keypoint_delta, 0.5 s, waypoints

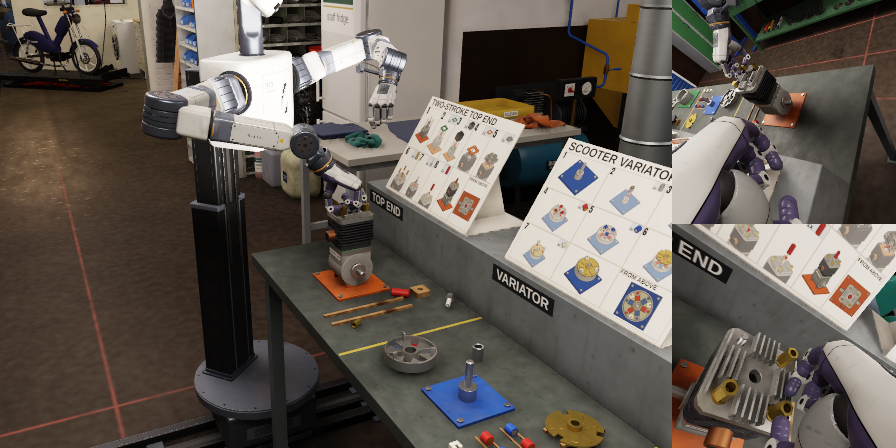R 19 571 1538, 0 100 0, 97 0 23, 10, tips 17 29 106, 18 66 107, 6 43 74, -10 41 65, -22 40 59. L 124 466 2007, -1 100 0, 36 0 93, 15, tips 17 -26 106, 17 -68 107, 7 -43 74, -10 -40 66, -22 -40 59. Base. Camera 787, 0 36 93, 100 1 0

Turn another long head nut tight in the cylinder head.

R501500501517501474485501525t500500500i500500500m499500500r500499501l501499501 L500500500499500496502500504t500500500i500500500m500500500r500500500l500500500 B500500500
